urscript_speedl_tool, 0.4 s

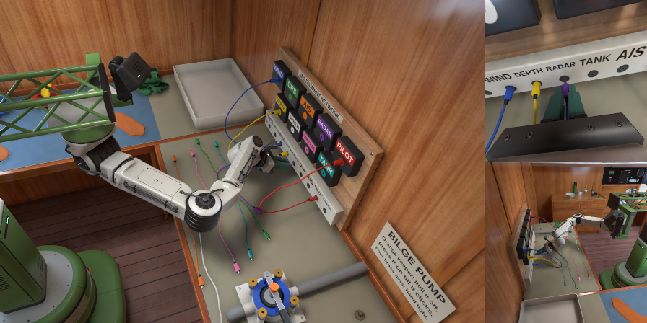R 220 970 944, 81 50 30, 35 0 -94, 14. Base. Camera 1865, 4 71 70, 100 -5 0

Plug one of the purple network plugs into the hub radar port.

speedl(in_tool([0.000, 0.000, 0.000, 0.00, 0.00, 0.00]), a=5)
rq_move(255)
set_base([0.000, 0.000, 0.000])
